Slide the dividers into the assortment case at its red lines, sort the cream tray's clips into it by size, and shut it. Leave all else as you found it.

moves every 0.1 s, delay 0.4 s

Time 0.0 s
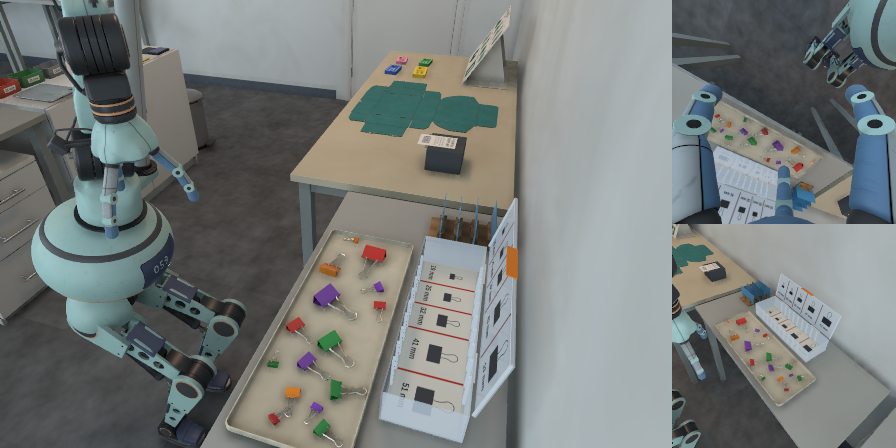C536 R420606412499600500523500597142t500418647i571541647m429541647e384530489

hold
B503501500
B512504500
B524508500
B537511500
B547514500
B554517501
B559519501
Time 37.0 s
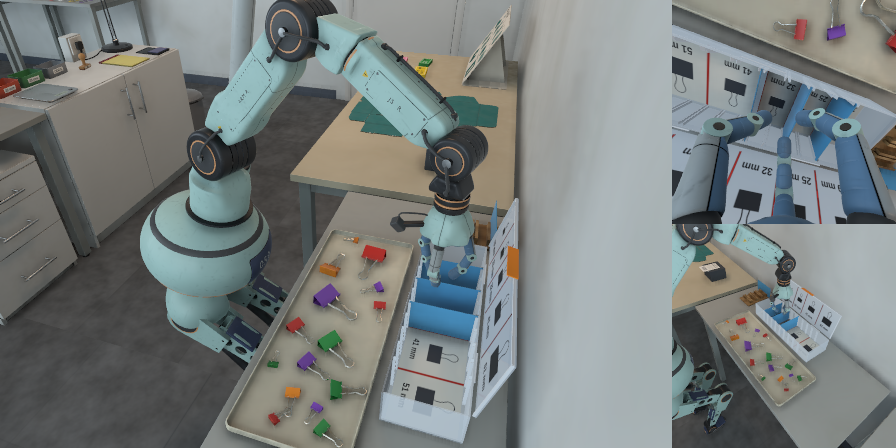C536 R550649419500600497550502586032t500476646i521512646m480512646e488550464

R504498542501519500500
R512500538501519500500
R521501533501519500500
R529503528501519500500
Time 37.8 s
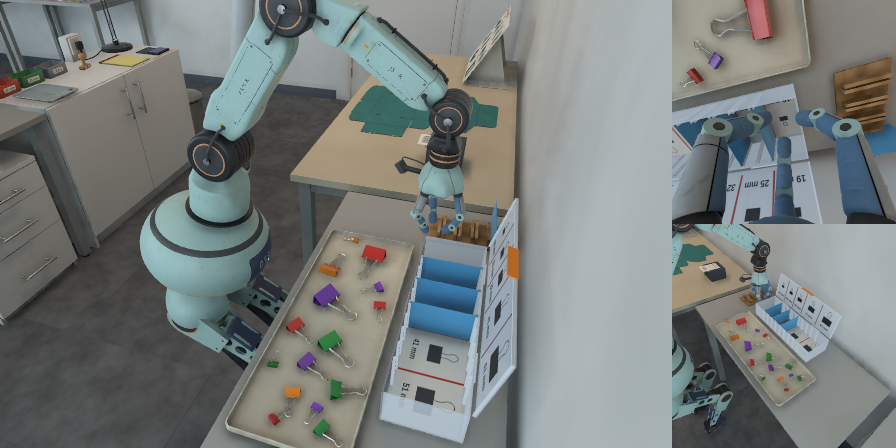C536 R558648456499600498591502541032t500476646i521512646m480512646e486544479

R539504523501519499500
R540505523501519499500
R539505522500519499500
R537504522500518499500
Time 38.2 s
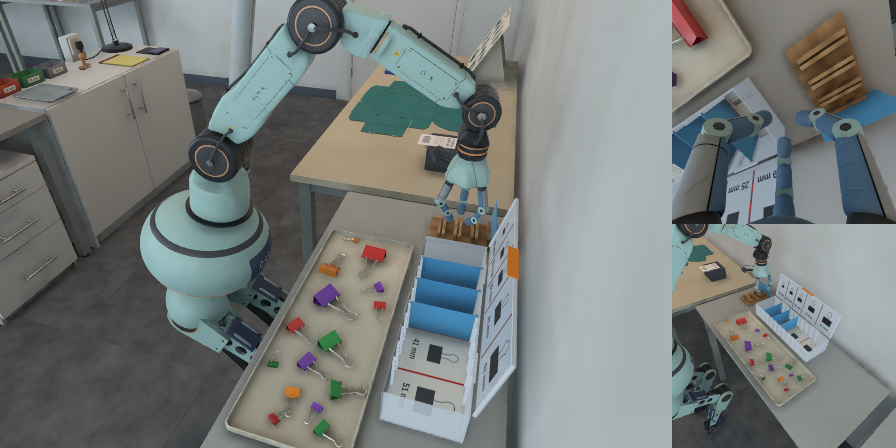C536 R572649465499600499599501516032t500476646i521512646m480512646e494550480

R534504520500516499500
R524503515501512499500
R510502507
R502500501500501499500
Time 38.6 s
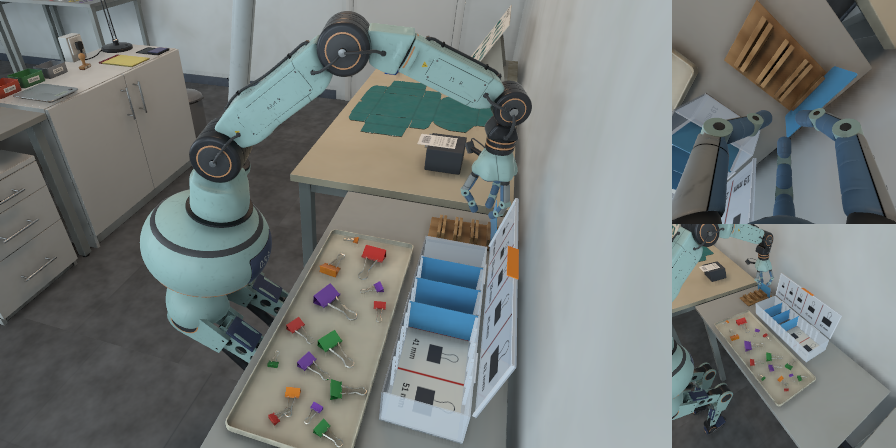C536 R590651475499600499599501487032t500476646i521512646m480512646e507562483

hold
R500500500500500500500
hold
hold
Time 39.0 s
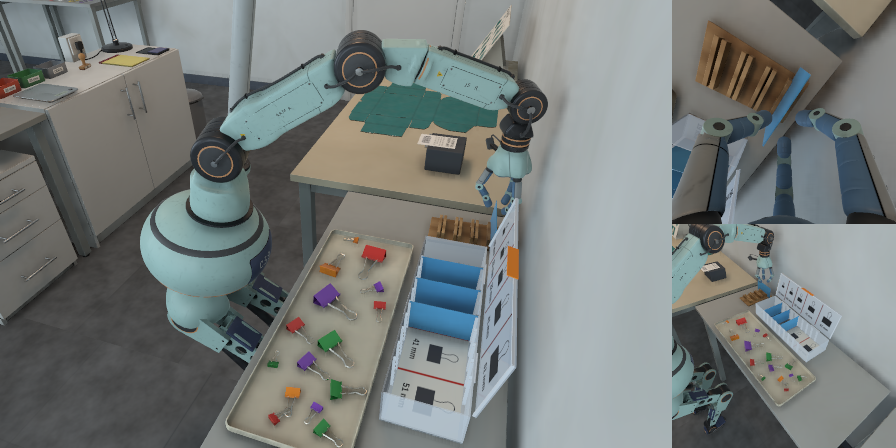C536 R598652480500600500596500474032t500476646i521512646m480512646e514571486

R500509500t500504500i496498500m503498500
R501519500
R501522500t500504500m503498500
R501519500t500504500i496498500m503498500
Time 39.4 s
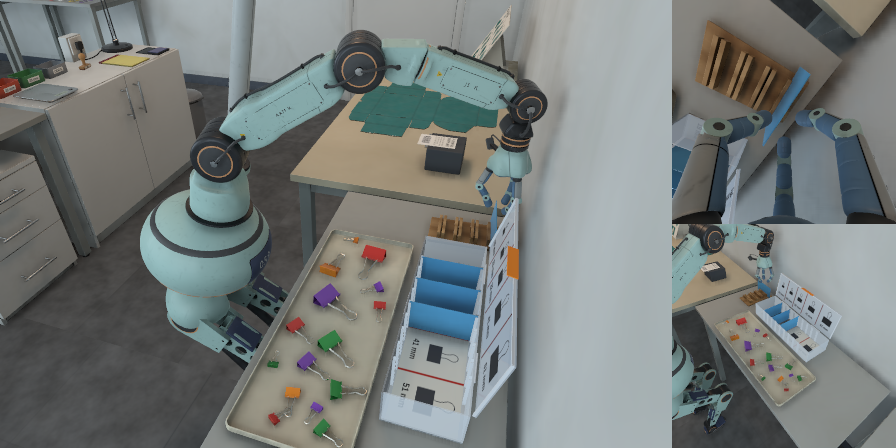C536 R598652480500600500596500473032t500476646i521512646m480512646e514571486

R500511500t500504500i496498500m503498500
Rt500504500i496498500m503498500
Rt500504500i496497500m504498500
R500500500t500504500i496497500m504498500
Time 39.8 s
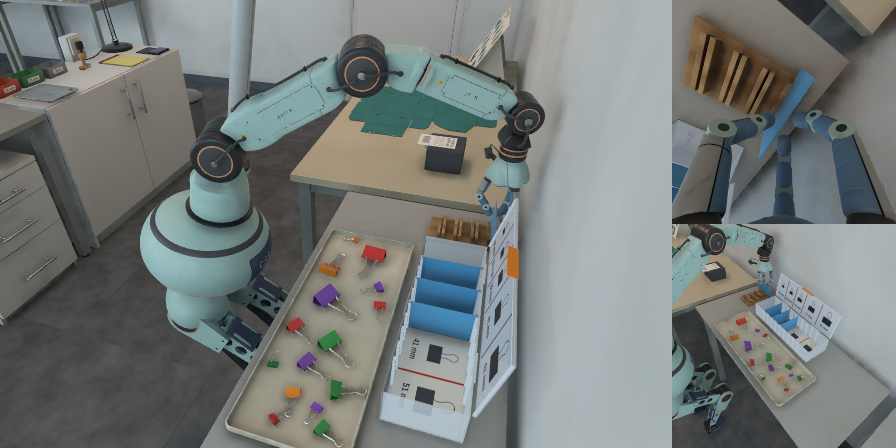C536 R598659480500600500596500474024t500480646i517510646m482510646e515573486

Rt500504500i496497500m504498500
Rt500504500i496498500m504498500
Rt500504500i496498500m504497500
Rt500504500i496497500m504497500
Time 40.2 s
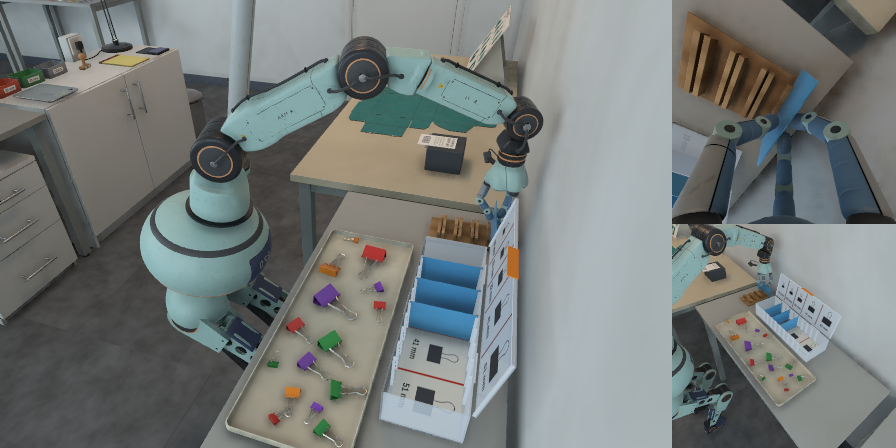C536 R598661480500600500596500474014t500485646i513507647m486508646e516574486

Rt500499500i495497500m504497500
Rm505497500
Rt500502499i498498498m502499499
Rt500516493i483490488m516491489
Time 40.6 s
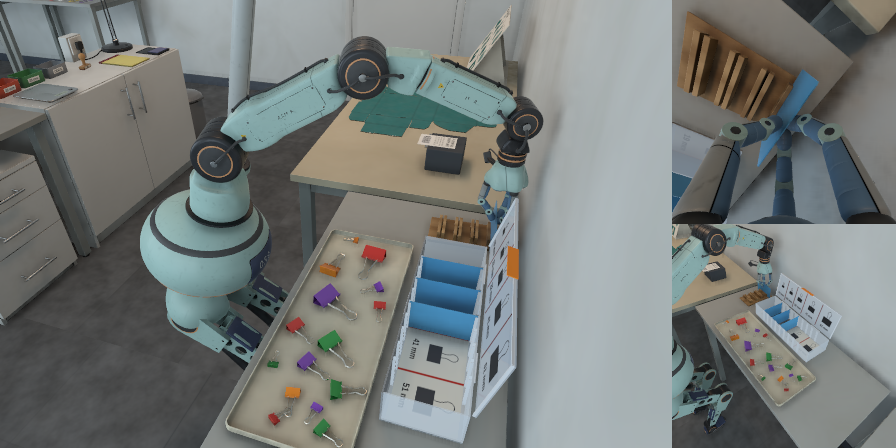C536 R598661480500600500596500474005t500489647i509506647m491506647e516574486

R500499500t500527483i470482472m529483473
R500489500t500533476i463478459m536479461
R500476500500499500500t500531476i464478460
R500464500500494500500m535479463
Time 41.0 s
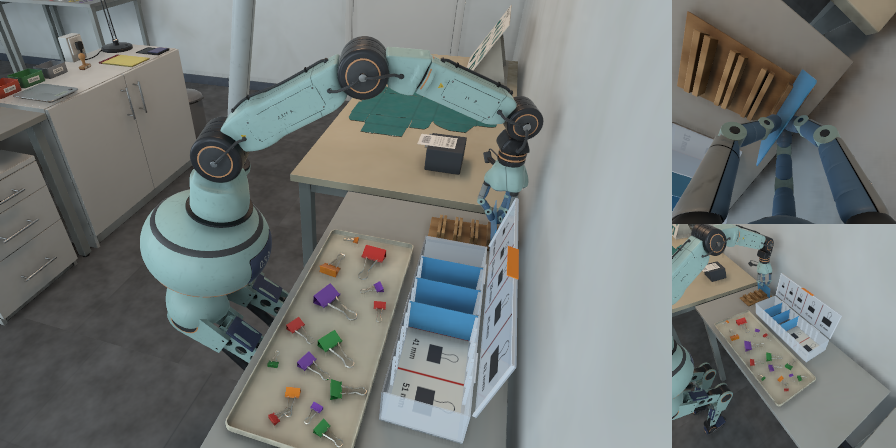C536 R598661480500600500596500474002t500489647i506504647m493504647e516574486

R498459499500487499500t500530477i464478461
R489463493499483499500
R477474486499483500500
R464487480499482500500
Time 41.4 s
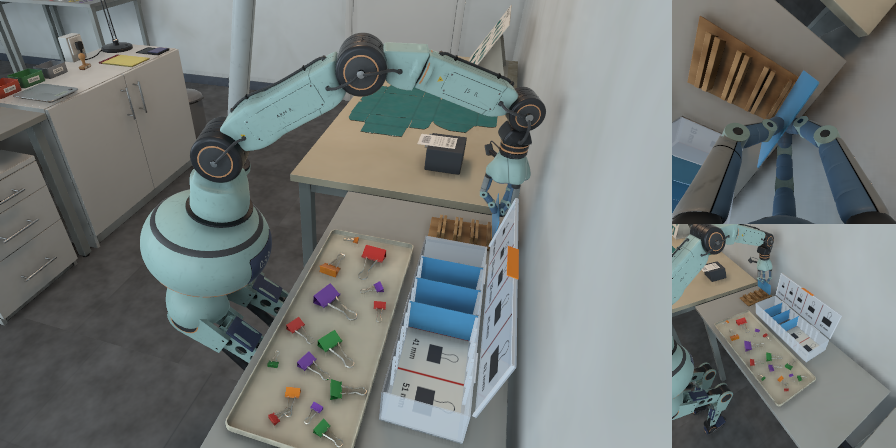C536 R598654480500600500597500475000t500492645i505504646m495504645e515572486

R457497476499482499500
R454501473499482500500
R455501470499482500500
R460501465499482500500
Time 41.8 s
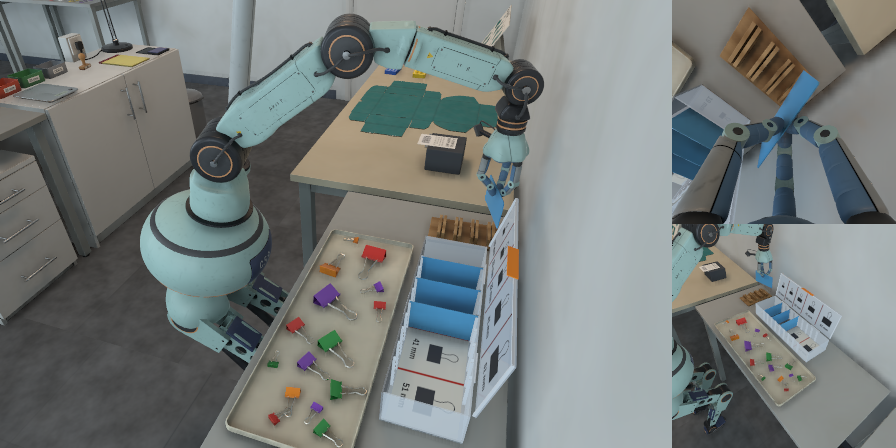C536 R591641476501600499600499500000t500492645i505504646m495504645e508563485

R468500461499482500500
R475500455499482500500
R480500450499481500500
R483500448499481500500
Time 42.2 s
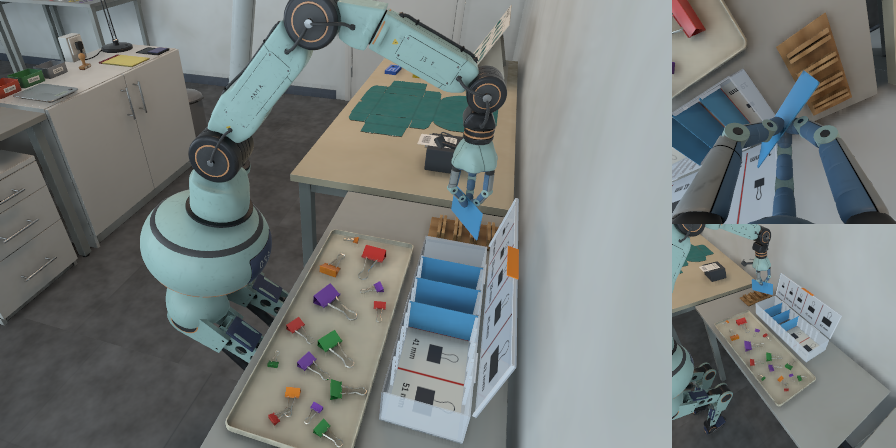C536 R572641464503600499596498527000t500492645i505504646m495504645e493549482

R485500448498482500500
R485501448498482500500
R484500447499482500500
R484500447499482499500
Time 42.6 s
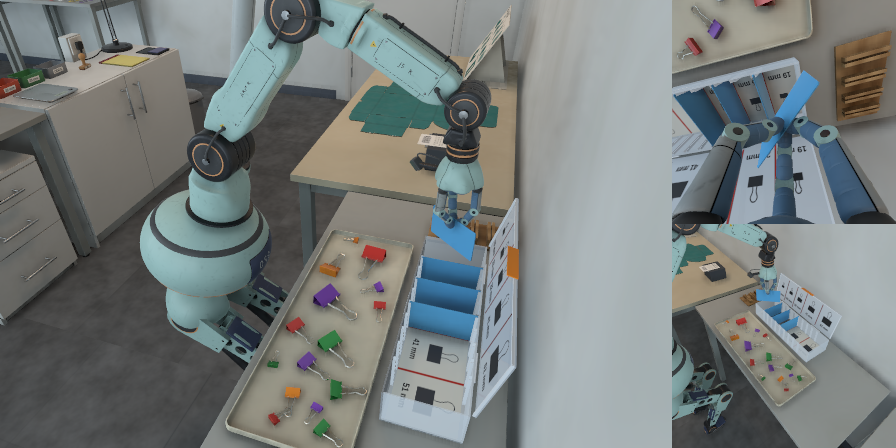C536 R561641444504600499585497552000t500492645i505504646m495504645e486545476

R485500448498482499500
R485500448498481499500
R485500447498481500500
R484501447498482500500
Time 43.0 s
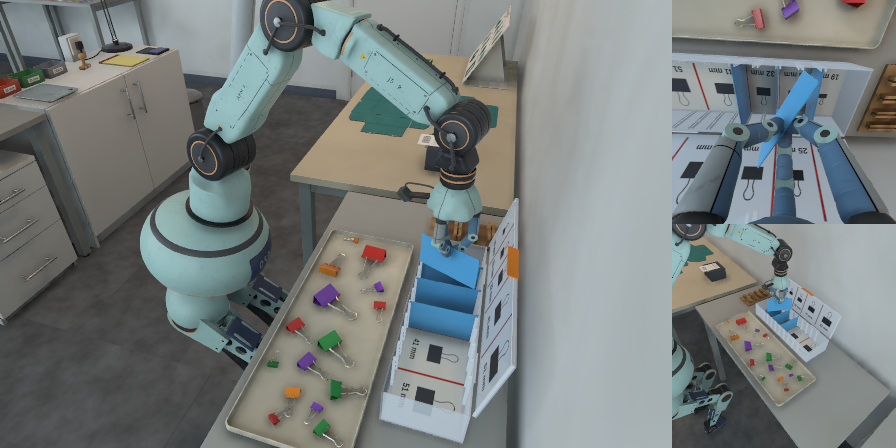C536 R554641421504600499568497573000t500492645i505504646m495504645e485547468

R485501450499483499500
R488501455499488499500
R492502463499494500500
R496502480499497500500
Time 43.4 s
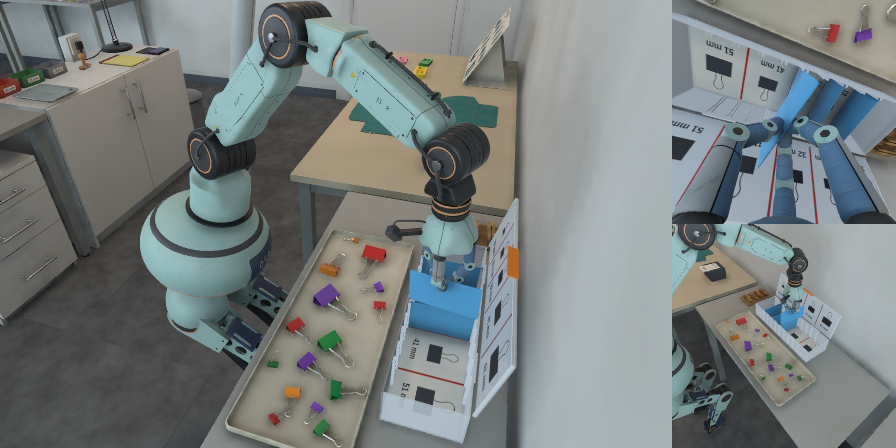C536 R548641398506600499545498589000t500492645i505504646m495504645e485551458

R499501494
hold
hold
hold
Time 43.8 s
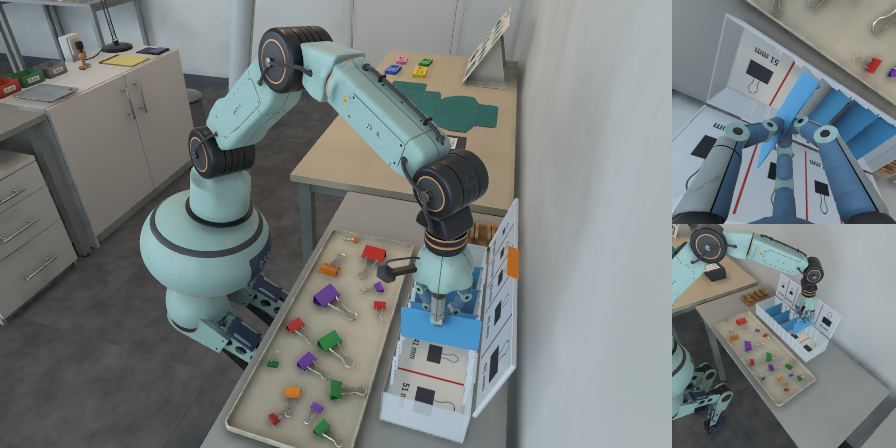C536 R543642380506600500531498595000t500492645i505504646m495504645e486558447

R500501500500500501500
R499504501501500502500
R499506501
R499507500
R498505501
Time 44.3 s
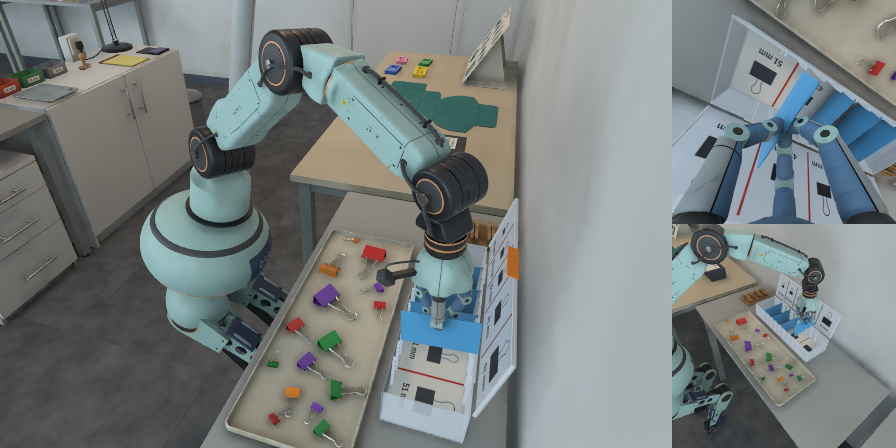C536 R543642380507600499530499595000t500492645i505504646m495504645e486559446

R498503501
R501504500501500503500
R504506499502500507500
R504510499
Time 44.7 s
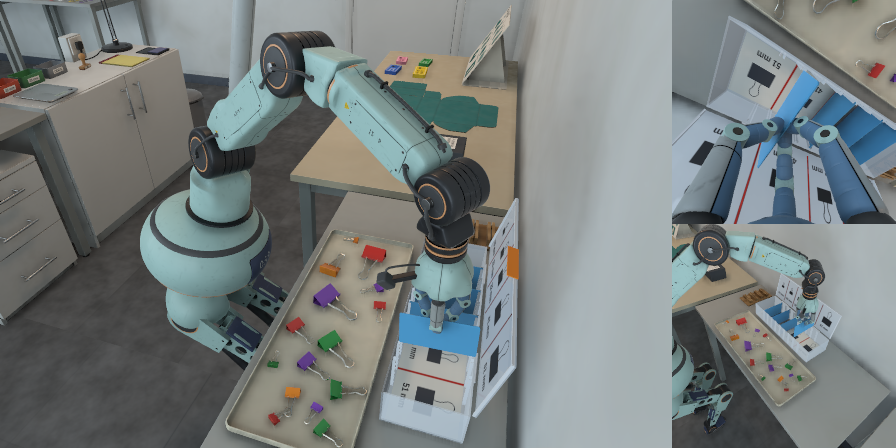C536 R542644380505600500530498595000t500492645i505504646m495504645e487560445

R502512499
R500518500
R500525500
R501527500
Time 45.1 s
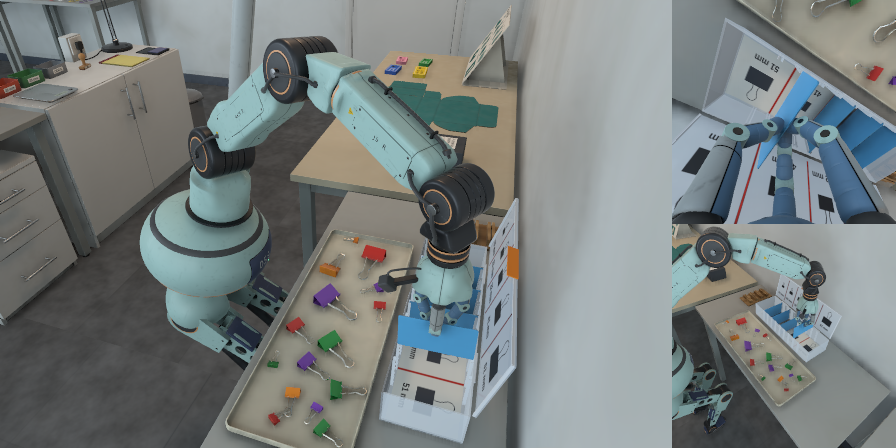C536 R542646380500600502530498595000t500492645i505504646m495504645e489563444

R500523500
R500517500
R500512500
R500508500
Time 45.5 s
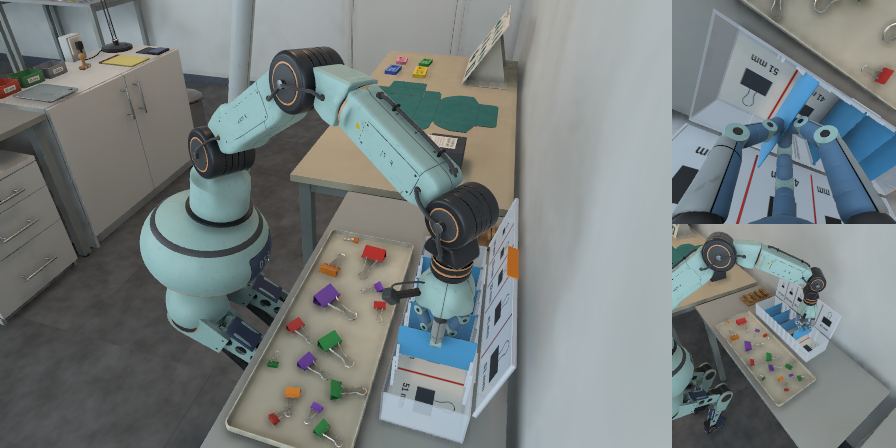C536 R543654380499600502530498595000t500492645i505504646m495504645e491566442

R500505500
R500503500
hold
hold
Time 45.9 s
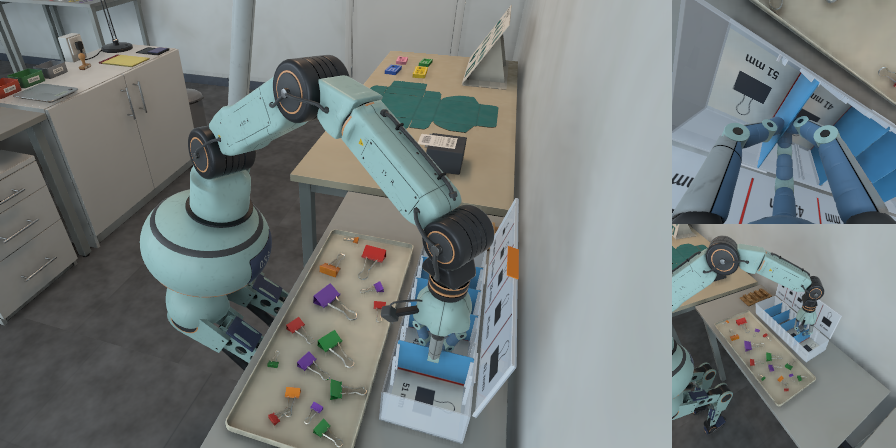C536 R543662380499600502530498595000t500492645i505504646m495504645e492569441

Rt500516490i479487483m520488484
Rt500499500i499500500m501500500
Rt500498500i502501500m498501500
Rt500497500i503502500m497502500
Rt500490500i510505500m491504500
Rt500475500i520510500m481510500
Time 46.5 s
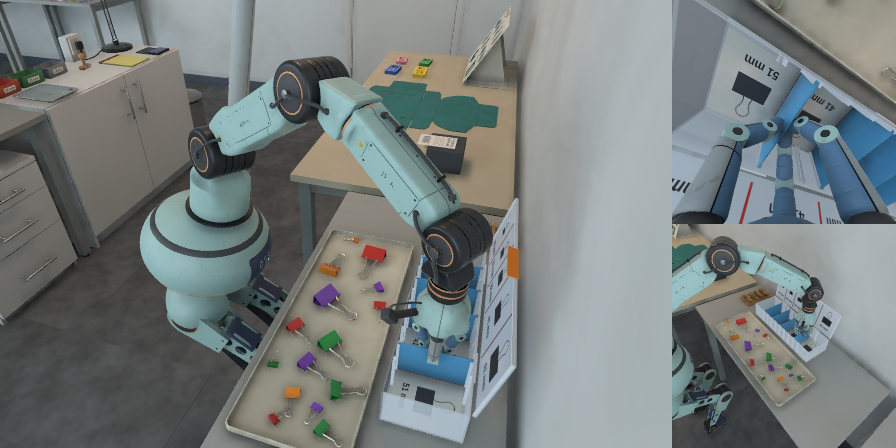C536 R543663380499600502530498595000t500492645i505504646m495504646e492569440

Rt500475500i523512500m478512500
Rt500484500m483509500
hold
Ri504502500
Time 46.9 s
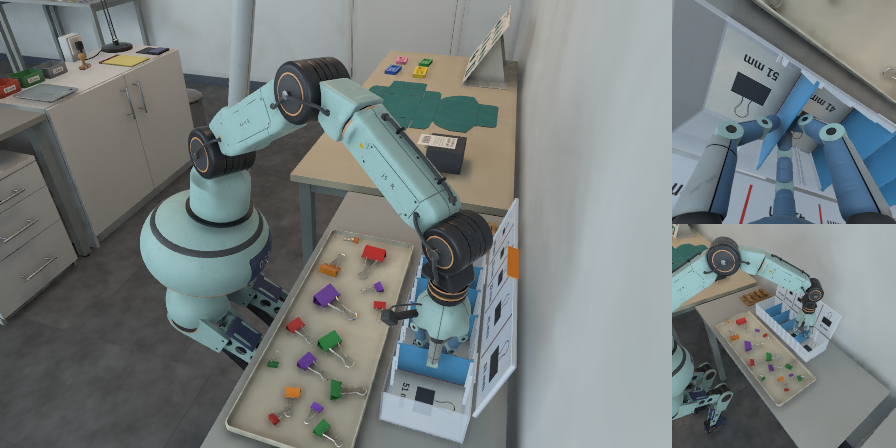C536 R543663380499600502530498595013t500483646i511508646m488508646e492569440

hold
hold
R500491501
R499475502
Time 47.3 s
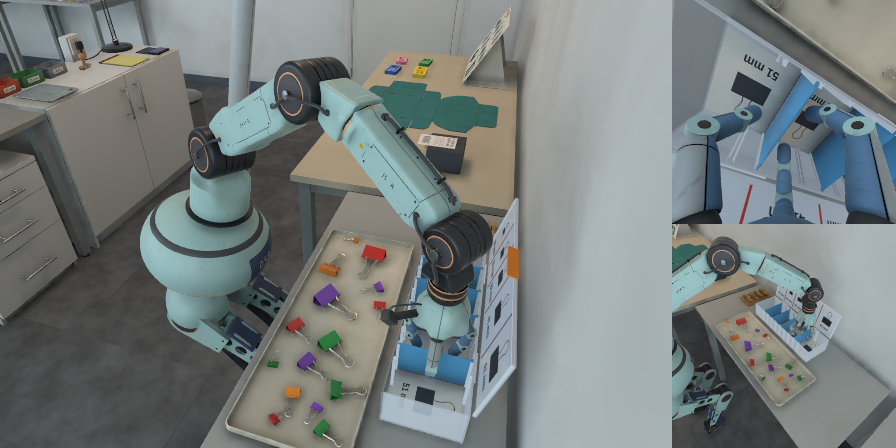C536 R543663380499600502530498595057t500463646i531518646m469518646e492569440

R490471510
R475482524500499500500
R465492534
R462498538500498500500
R461500539
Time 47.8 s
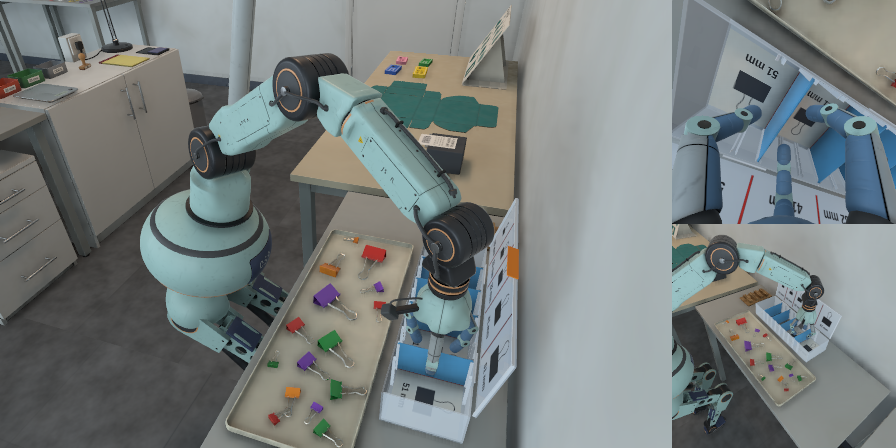C536 R543658380499600502530498595058t500463646i532519646m468518646e491567441

R461501538500498501500
R461504538
R461509539500498500500
R462512538
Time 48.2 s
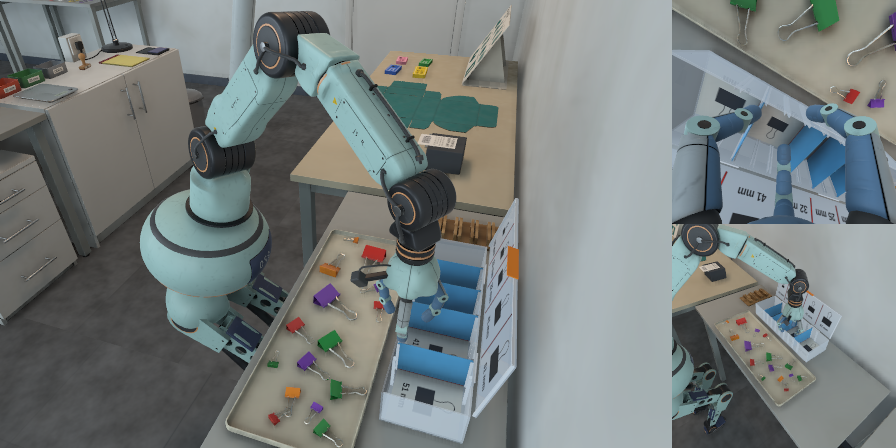C536 R530654394500600501528499596058t500463646i532519646m468518646e482552453

R462513537500498500500
R465513535
R471511530500499501500
R479508520500499501500
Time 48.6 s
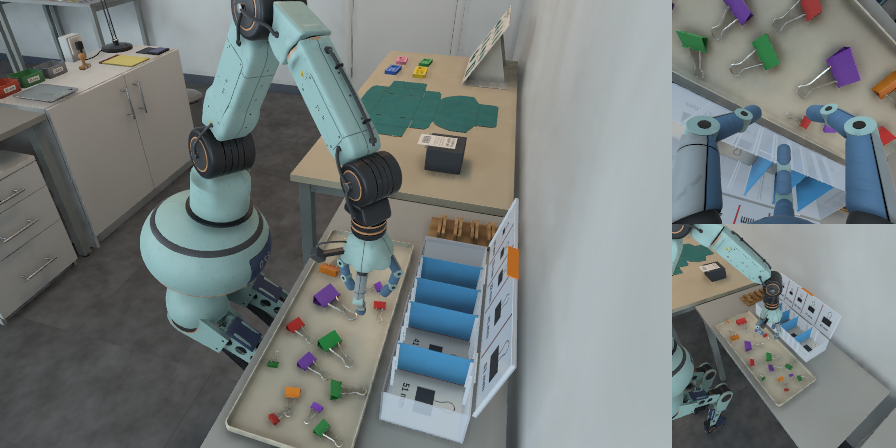C536 R513656410500600501526499597058t500463646i532519646m468518646e472541465

R490504509
hold
hold
hold
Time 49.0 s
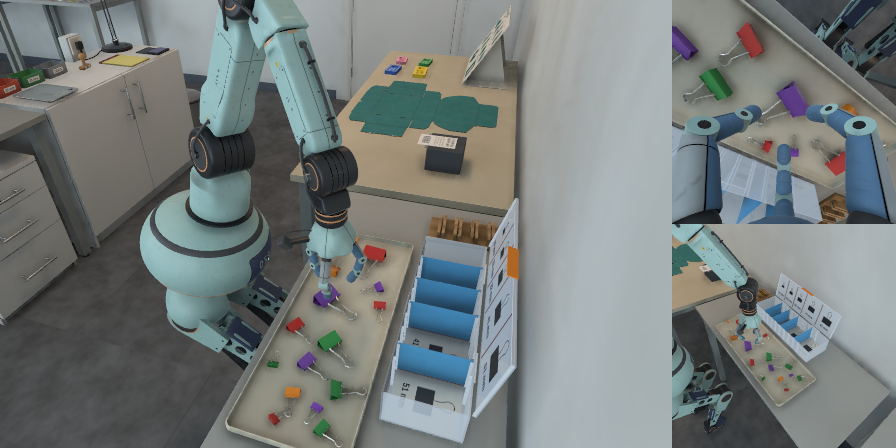C536 R498661426500600500524500597058t500463646i532519646m468518646e465535475

hold
R505513496500499500500
R508526494500498500500
R507527494500498500500
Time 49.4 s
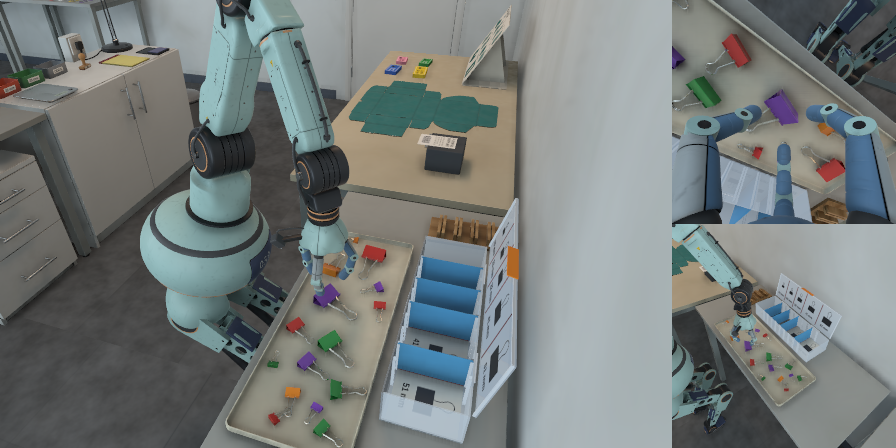C536 R495662428500600500523500597058t500463646i532519646m468518646e464535476

R503521497499498500500
R500513500
R500506501
R500502500
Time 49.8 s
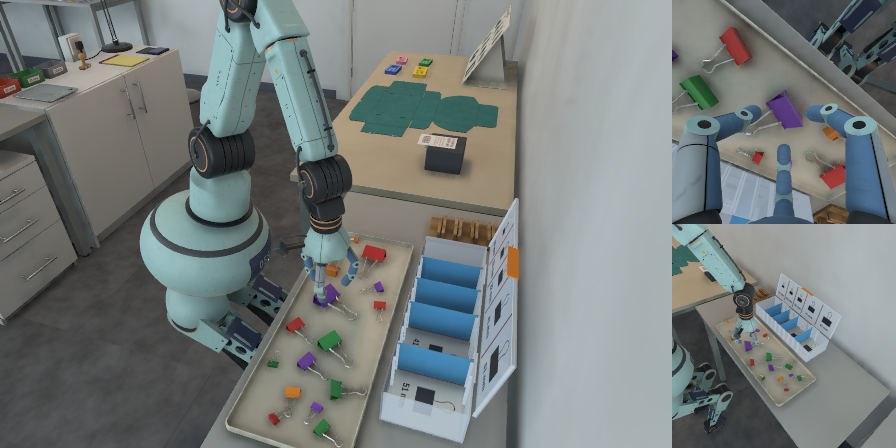C536 R497668427500600500522500598058t500463646i532519646m468518646e468537471

hold
hold
R500500500
Rt500504500i496498500m503498500
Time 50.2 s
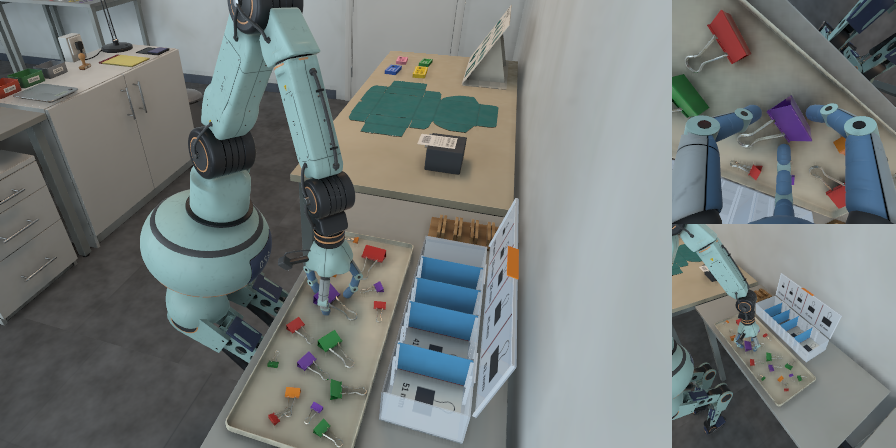C536 R498674426500600500520500598058t500463646i532519646m468518646e472540467

hold
Rt500504500i496498500m503498500
Rt500504500i496497500m503498500
Rt500504500i496498500m503498500
Rt500504500i496497500m503498500
Rt500504500i501500500m503498500
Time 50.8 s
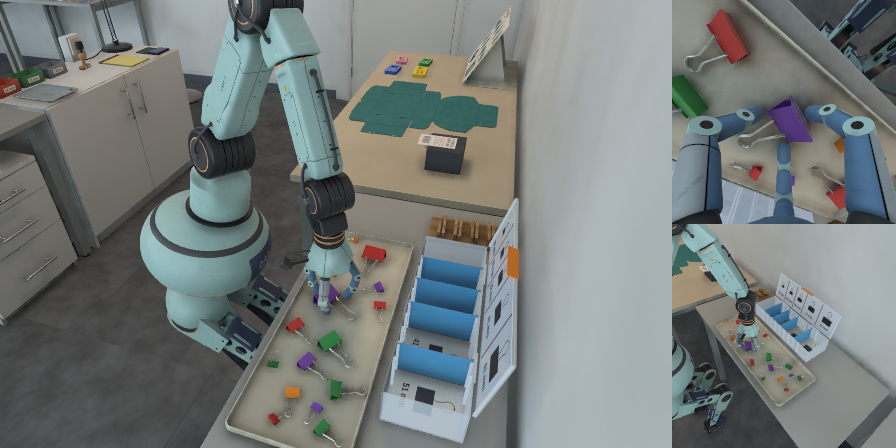C536 R498674426500600500520500598053t500466646i529517646m470517646e472540467

Rt500498500i501500500m503498500
Rt500501500i495497499m502499500
Rt500506498i490494496m507497497
Rt500511496i485491494m512494495
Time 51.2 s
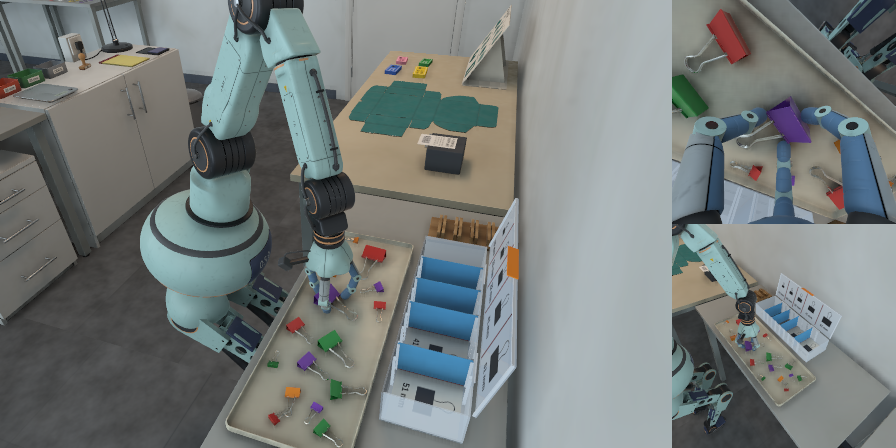C536 R498674426500600500520500598045t500470646i526515647m473515646e472540467

Ri485492494m513494495
Rt500508498i484491494m511497497
Rt500507498i485491494m508499498
hold
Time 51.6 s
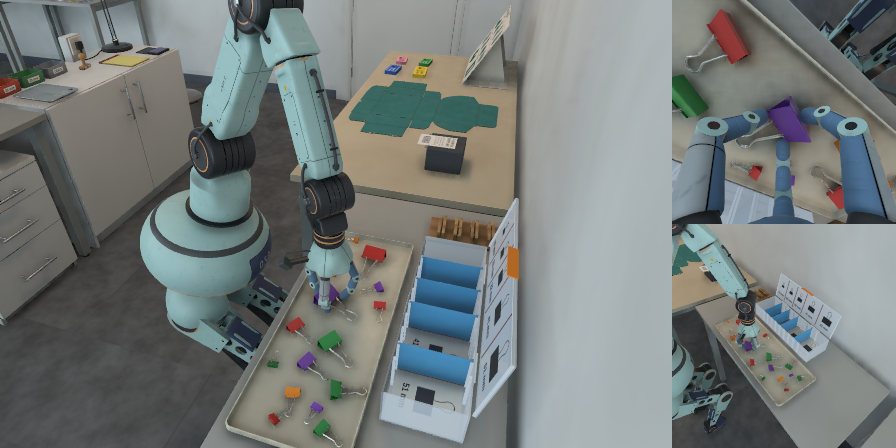C536 R498674426500600500520500598040t500472646i525515646m476512645e472540467

hold
R501487497
R504472491501501500500
R509466479501503500500
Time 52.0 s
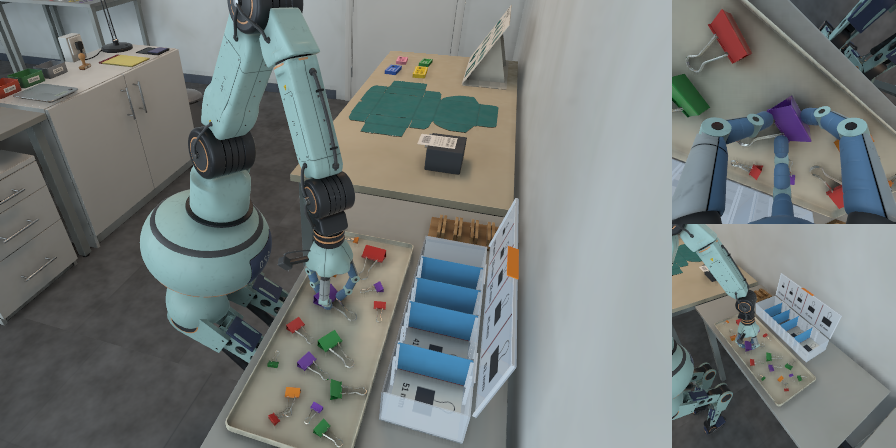C536 R498674426500600499520501598031t500478644i525515647m482506643e472540467

R515468468500504500500i487491495
R518469462500504500500
R518471461500505500500
R521475460500505500500
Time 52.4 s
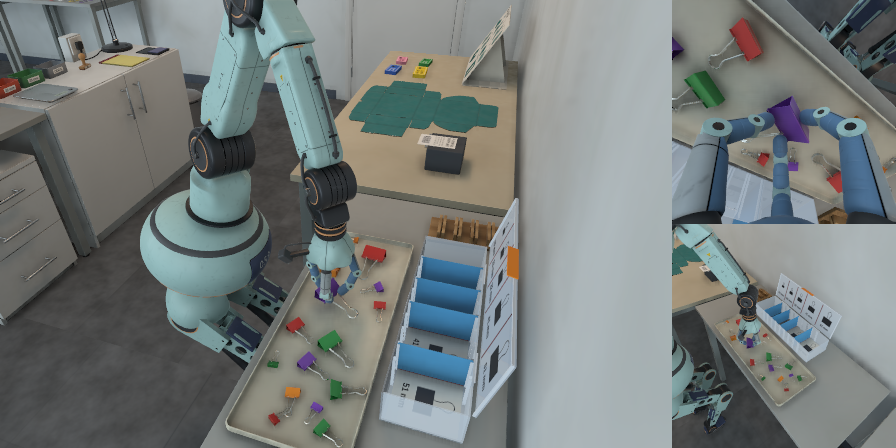C536 R499666423500600500521500598030t500479644i524515646m481505643e469538470

R525483461500505500500
R531491460500505500500m508503498
R534497460500504500500
R535501460499504499500
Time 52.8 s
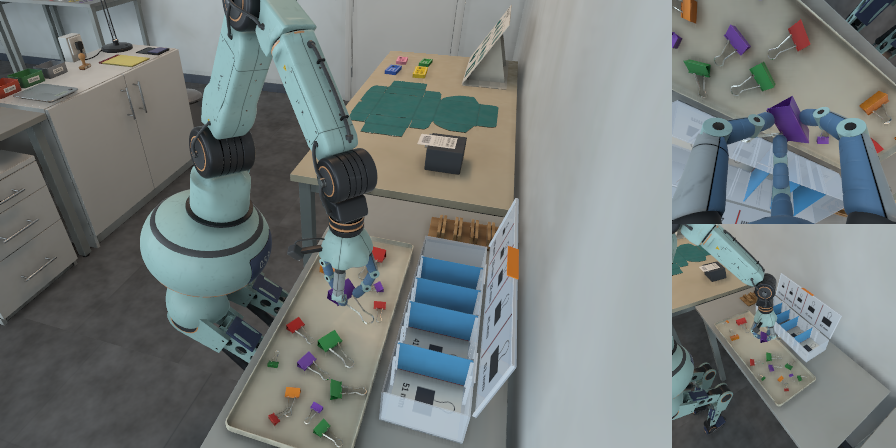C536 R507653406500600500528500596030t500479644i524515646m481505643e469539467

R534501462499505499500
R535500462500505499500
R533503464500504499500
R527516470499503499500
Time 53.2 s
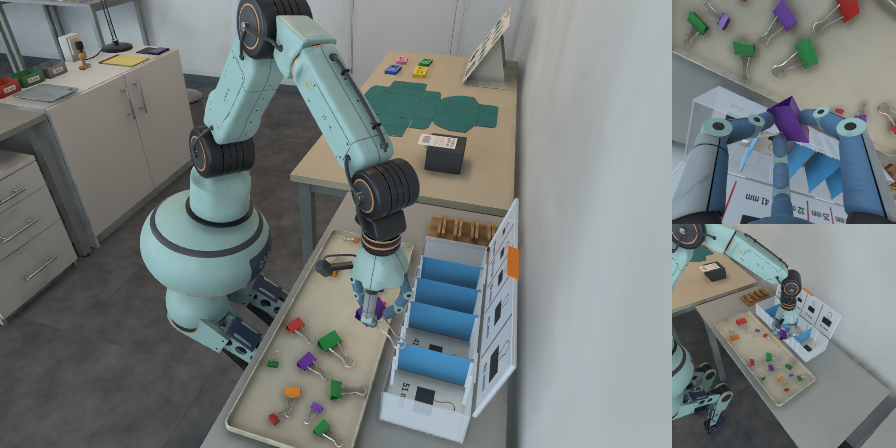C536 R520649389499600501535500594030t500479644i524515646m481505643e477547455

R518528480499502500500
R509532490
R503528497499501499500
R500516500
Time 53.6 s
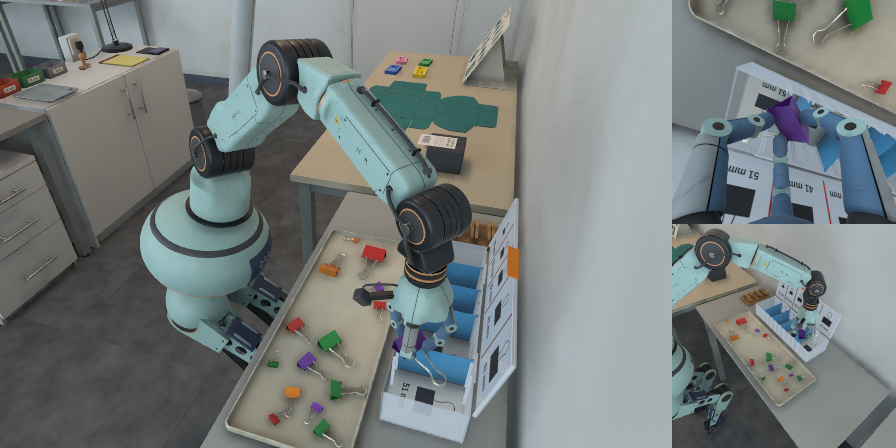C536 R534650373500600501541499591030t500479644i524515646m481505643e485562441

hold
hold
hold
hold
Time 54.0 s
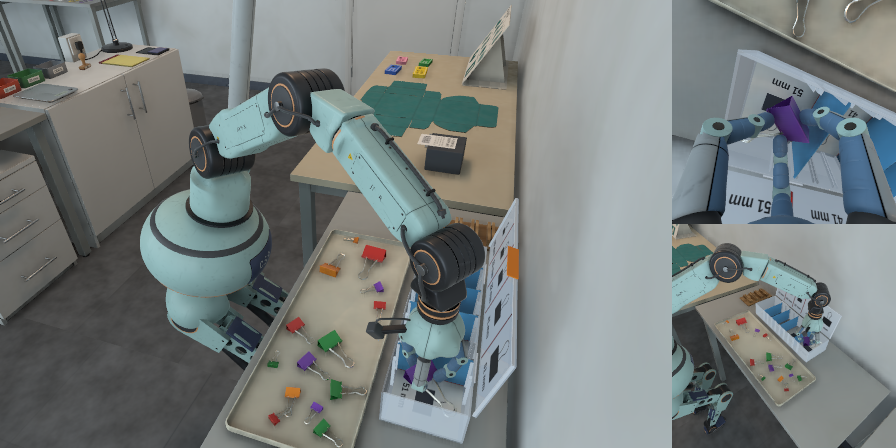C536 R538663369500600500543500590030t500479644i524515646m481505643e490572435

R500499500t500503499i491493497m505501498
R500496500t500501499i497498499m502501499
R500486500t500499500i501501500m499501500
R500478500t500497500i503502500m497502500
R500479500t500494501i504502500m495503501
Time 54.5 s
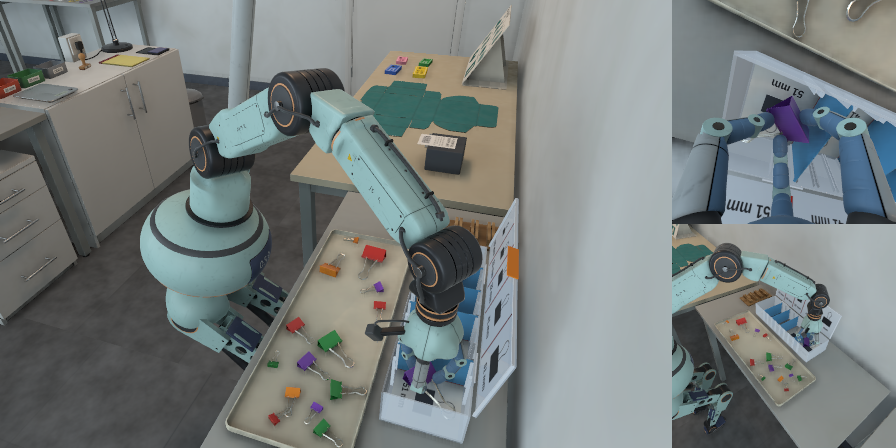C536 R538663369500600500543500590030t500479644i524515646m481505643e490572435

R500485500t500489502i507503500m490509502
R500493499t500490502i504502500m491509503
R500498500t500492501m493508502
R500500500t500496501m496505501
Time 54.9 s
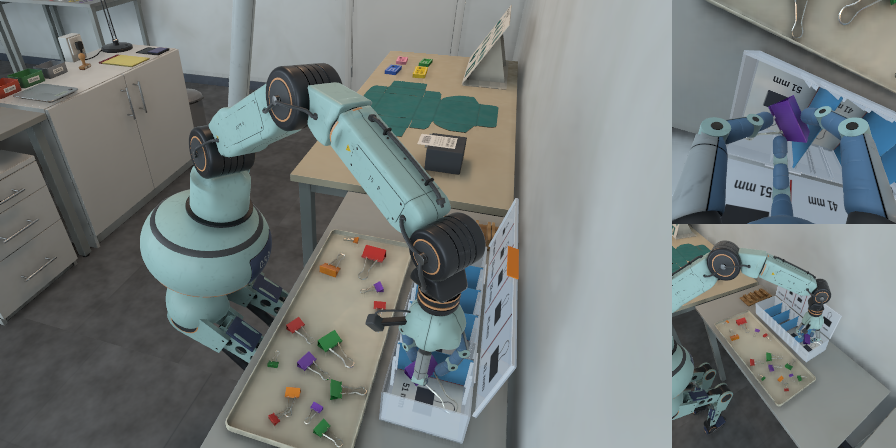C536 R538657369500600500543500590034t500477644i526516646m480506643e489570436

hold
hold
R498500516500505500500t500498500i501501500m498502500
R495500533500510500500
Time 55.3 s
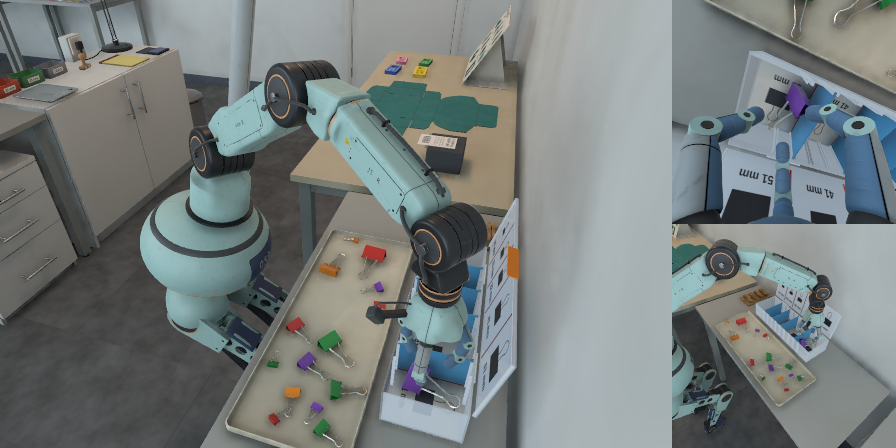C536 R538654369500600500543500590053t500465646i531518646m470516646e488569437

R493498544500513500500
R492499550500515500500i501500500
R492500552501516500500
R492500552501516500500
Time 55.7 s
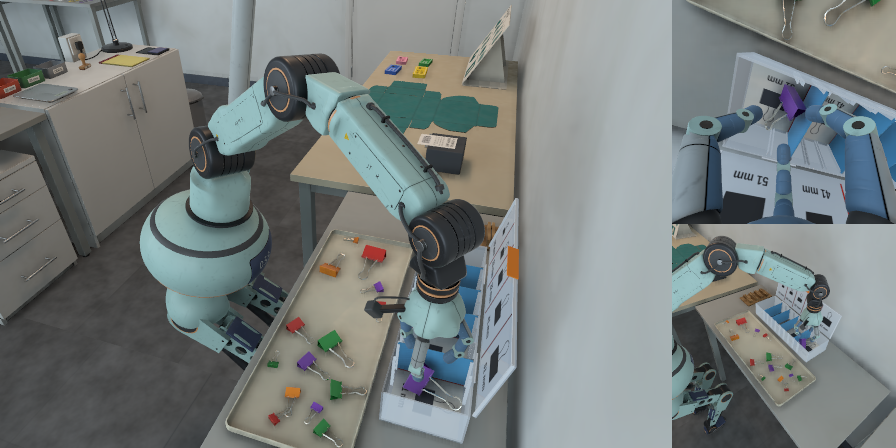C536 R537654373500600500547500588057t500463646i531519646m468518646e488567438

R492499552501515501500
R492499552501515501500
R492500552501516500500
R492500553501516500500
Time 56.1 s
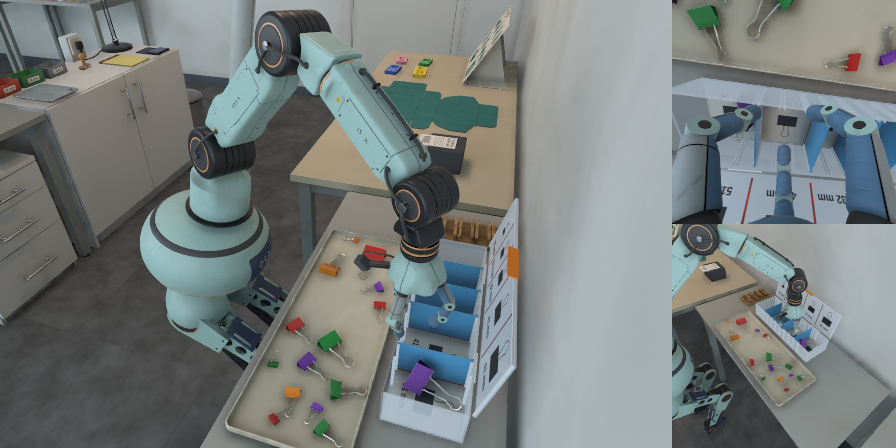C536 R534654395501600500566500575059t500462646i532519646m467519646e484553452

R492499553501516500500
R492500552501516501500
R492505551501516501500
R493510550501516500500
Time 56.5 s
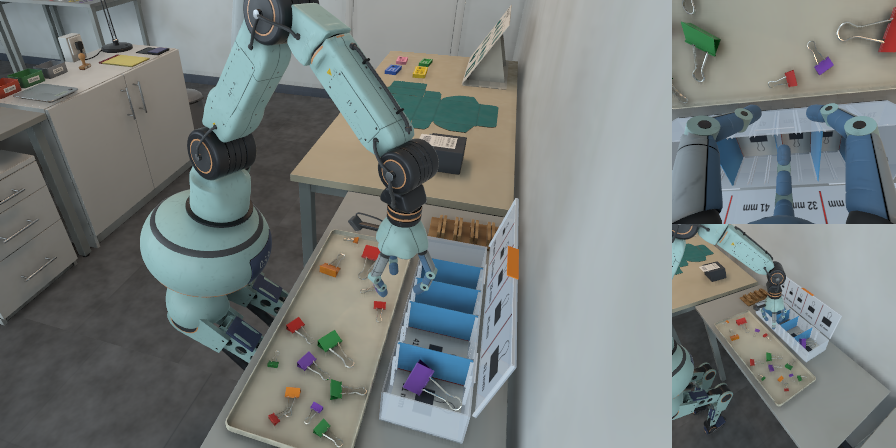C536 R530654418500600499582500557059t500462646i532519646m467519646e479544466

R493513550501516500500
R493514549501515500500
R493513544501514500500
R494511535501511500500
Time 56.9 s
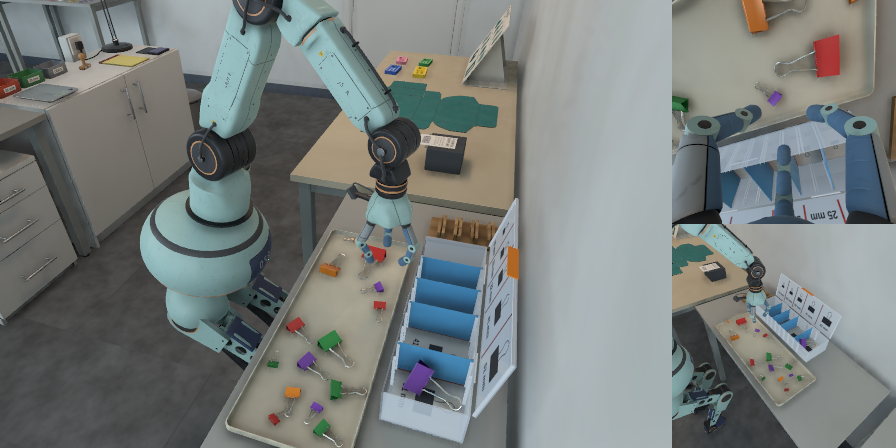C536 R527655441500600499593500536059t500462646i532519646m467519646e472538477

R497506519501506500500
hold
hold
hold
